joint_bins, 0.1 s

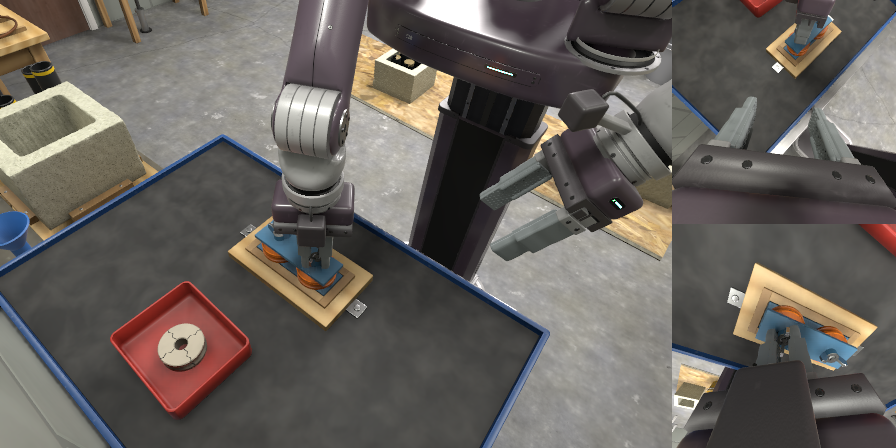R joints -24 52 22 61 0 45 -13, 517 15 64, -1 0 -100, 60 -80 0, 16. L joints 25 2 48 104 68 41 41, 414 203 185, 36 -50 -79, -82 -57 -1, 66. Torso joints 891. Base. Camera 773 251 532, -51 -41 -75, -64 77 2

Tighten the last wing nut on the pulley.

128 127 129 129 127 127 173 0 128 128 128 128 128 128 128 178 128 128 128 128
